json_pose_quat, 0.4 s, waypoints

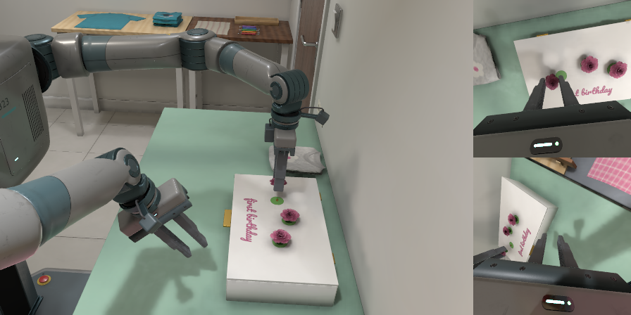R 546 -202 110, 47 25 -85, -81 -27 -53, 29. L 731 39 113, 0 1 -100, 0 -100 -1, 35. Base. Camera 639 -818 723, -2 84 -54, 100 4 4
{"right": {"position": [0.546, -0.202, 0.110], "rotation": [0.247, -0.787, 0.551, -0.124], "gripper": 0.029}, "left": {"position": [0.731, 0.039, 0.113], "rotation": [0.003, -1.000, 0.001, -0.001], "gripper": 0.035}, "base": [0.000, 0.000, 0.000]}

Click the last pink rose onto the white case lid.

{"left": {"position": [0.732, 0.011, 0.098], "rotation": [0.001, -1.000, 0.001, -0.002], "gripper": 0.034}}
